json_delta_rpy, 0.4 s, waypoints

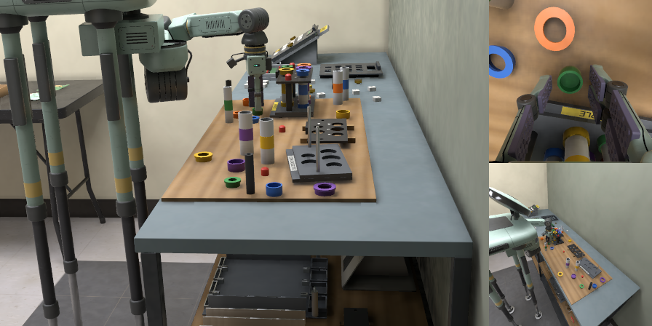R 483 137 45, 0 0 -100, -4 100 0, 45. Base. Camera 385 -1836 502, 2 95 -31, 100 -4 -5

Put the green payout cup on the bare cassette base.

{"arm": {"position": {"x": 0.4, "y": 0.1, "z": -7.3}, "rotation": {"roll": 0.1, "pitch": -0.1, "yaw": 0.0}, "grip": 0.04}, "base": {"forward": -0.1, "left": 0.0, "turn_left": 0.0}}
